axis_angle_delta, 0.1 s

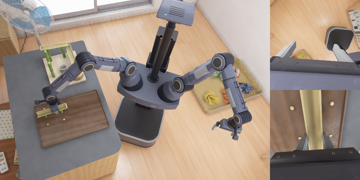R 420 -573 69, 1 0 -100, -80 -60 -1, 41. L 307 497 275, 0 0 -100, 0 -100 0, 110. Camera 938 -37 1509, -51 -4 -86, -27 95 12

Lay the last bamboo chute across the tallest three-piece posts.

right position: -2.3 -1.3 3.2; rotation: 0.00 0.01 -1.00 7.0; gripper: 3.1
left position: 0.0 0.0 0.0; rotation: -0.57 -0.33 0.75 0.1
